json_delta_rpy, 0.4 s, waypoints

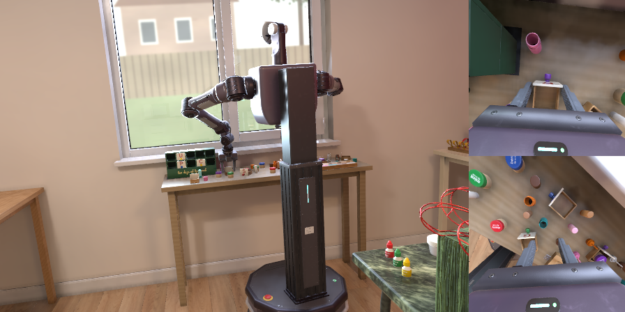R 426 -211 121, 0 0 -100, 50 -86 0, 46. L 510 169 26, 28 -5 -96, -17 -99 0, 61. Base. Camera -1496 730 481, 94 -28 -17, -30 -95 -7

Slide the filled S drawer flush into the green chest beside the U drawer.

{"right": {"position": {"x": -0.5, "y": 0.6, "z": 0.2}}, "left": {"position": {"x": 0.0, "y": 0.0, "z": 20.0}, "rotation": {"roll": 0.0, "pitch": 0.0, "yaw": -0.8}, "grip": 0.60}, "base": {"forward": 0.0, "left": 0.1, "turn_left": 0.0}}
